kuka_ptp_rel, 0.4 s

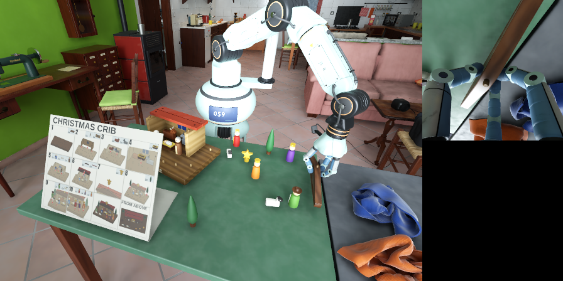R joints -38 56 73 -7 50 -38, 476 364 73, -1 -7 -100, 16 98 -7, 14, tips 0 -23 146, 9 8 143, -6 8 143. Torso joints 311. Base. Camera 1088 76 559, -84 -11 -54, -14 99 0

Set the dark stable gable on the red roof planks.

PTP_REL {A1 2.98, A2 -12.45, A3 10.25, A4 0.35, A5 1.72, A6 -1.45}
GRIP(0.2)
